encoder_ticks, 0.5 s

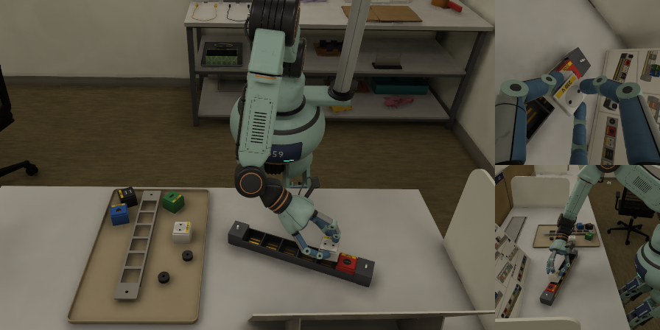R joints 13 41 107 78 58 -83, 491 90 100, 22 78 -58, 96 -6 28, 33, tips 0 -28 147, 10 6 141, -27 20 148. Torso joints 244. Base. Camera 1164 -128 855, -79 2 -62, 1 100 2
2192,2512,3266,2934,2711,1107,33,0,-28,147,10,6,141,-27,20,148,244,0,0,2048

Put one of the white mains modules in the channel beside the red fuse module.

2183,2515,3278,2954,2679,1099,18,0,-14,143,10,5,140,-13,1,141,244,0,0,2048
